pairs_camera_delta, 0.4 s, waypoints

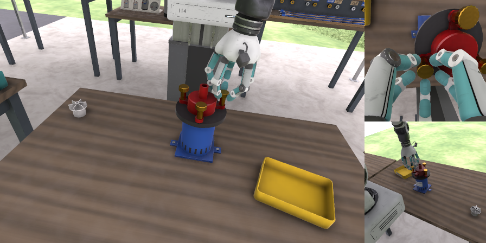R 109 -79 582, -19 79 58, -45 -59 67, 33, tips 0 -25 146, 24 -8 146, 14 20 146, -15 20 146, -24 -8 146. Base. Camera 475, 7 -79 -60

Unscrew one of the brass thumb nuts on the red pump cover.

position x=+0 y=+2 z=+1 rotation rx=-0.1 ry=+0.0 rz=+0.0 grip=-7 thumb thumb_x=+0 thumb_y=+5 thumb_z=+0 index index_x=-4 index_y=+2 index_z=+0 middle middle_x=-3 middle_y=-4 middle_z=+0 ring ring_x=+3 ring_y=-3 ring_z=+0 little little_x=+4 little_y=+1 little_z=+0 | base forward=+0 left=+0 turn_left=+0.0
